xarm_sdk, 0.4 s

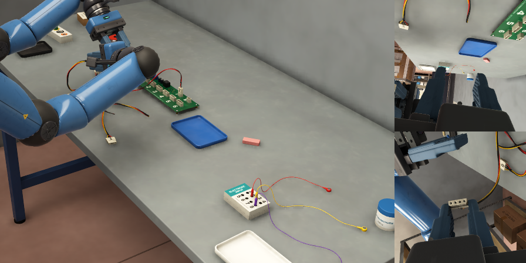R 550 188 172, -22 92 -32, 2 -33 -95, 22. L 645 232 155, 19 -74 -64, 98 19 7, 38. Camera 42 -1247 859, 43 74 -51, 88 -48 4
right.set_servo_cartesian([549.8, 188.4, 171.8, -108.8, 2.9, 12.3])
right.set_gripper_position(196)
left.set_servo_cartesian([644.8, 232.3, 154.8, 173.9, 49.9, 96.5])
left.set_gripper_position(340)

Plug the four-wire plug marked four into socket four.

right.set_servo_cartesian([571.6, 178.2, 160.9, -99.1, -19.8, 16.7])
right.set_gripper_position(2)
left.set_servo_cartesian([614.3, 228.3, 152.9, 224.9, 59.2, 145.6])
